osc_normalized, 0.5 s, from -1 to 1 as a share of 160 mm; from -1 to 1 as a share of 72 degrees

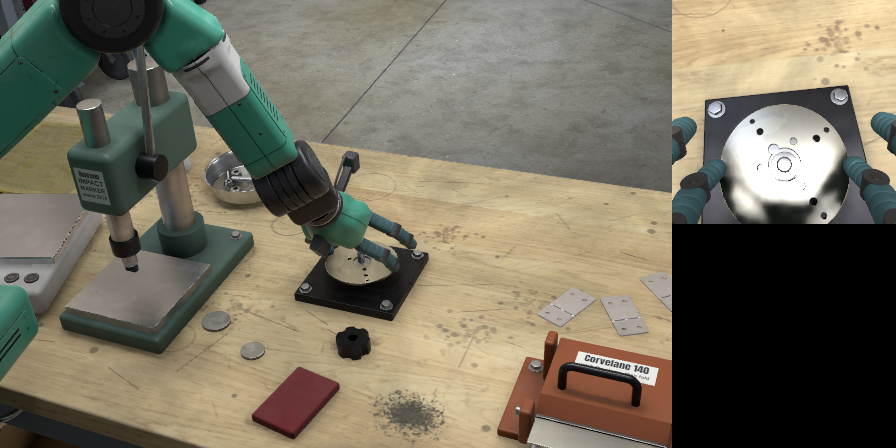R 442 -449 59, 59 -16 -79, -26 -96 0, 119, tips 18 -68 146, 18 68 146, -18 53 150, -18 -53 150. Camera -597 -738 818, 79 25 -55, 24 -97 -9

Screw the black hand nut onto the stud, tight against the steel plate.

[-0.002, -0.001, 0.062, 0.000, 0.000, 0.000, -0.89, 0.000, 0.000, 0.000, 0.000, -0.009, 0.002, 0.000, 0.050, -0.014, 0.000, -0.048, -0.014]
